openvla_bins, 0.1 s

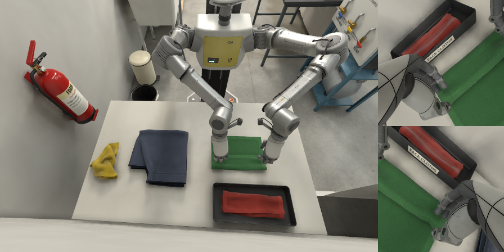R 158 121 877, 6 21 98, 5 98 -21, 28, tips 15 29 134, 25 73 136, 7 73 135, -11 73 131. L 356 126 865, 6 21 98, 16 -97 20, 28, tips 15 -29 134, 25 -73 136, 7 -72 136, -12 -73 132. Base. Camera 919, -4 -49 -87

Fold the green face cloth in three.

128 128 128 128 128 128 69 128 128 128 128 128 128 128 128 128 128 128 128 128 128 128 128 128 128 69 128 128 128 128 128 128 128 128 128 128 128 128 128 128 128
